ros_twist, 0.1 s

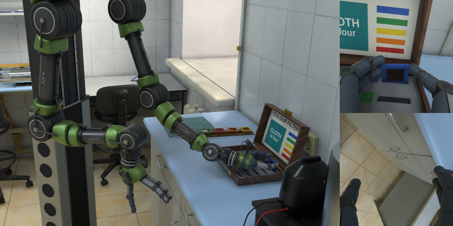R 400 -220 41, 52 0 -85, 85 0 52, 126, tips 0 -75 146, 12 74 147, -12 74 147. L 719 220 64, 77 63 -14, 63 -77 0, 43, tips 0 30 145, 12 -29 146, -12 -32 146. Base. Camera 914 -1230 759, -38 86 -33, 91 40 1

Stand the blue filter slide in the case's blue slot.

right_twist: {linear: {x: 0.000, y: 0.000, z: 0.000}, angular: {x: 0.00, y: 0.00, z: 0.00}}
right_gripper: {position: 0.126}
right_thumb: {thumb_x: 0.000, thumb_y: 0.000, thumb_z: 0.000}
right_index: {index_x: 0.000, index_y: 0.000, index_z: 0.000}
right_middle: {middle_x: 0.000, middle_y: 0.000, middle_z: 0.000}
left_twist: {linear: {x: -0.003, y: 0.000, z: -0.015}, angular: {x: 0.00, y: 0.00, z: 0.00}}
left_gripper: {position: 0.027}
left_thumb: {thumb_x: 0.000, thumb_y: 0.000, thumb_z: 0.000}
left_index: {index_x: 0.000, index_y: 0.000, index_z: 0.000}
left_middle: {middle_x: 0.000, middle_y: 0.015, middle_z: -0.003}
cmd_vel: {linear: {x: 0.000, y: 0.000}, angular: {z: 0.00}}
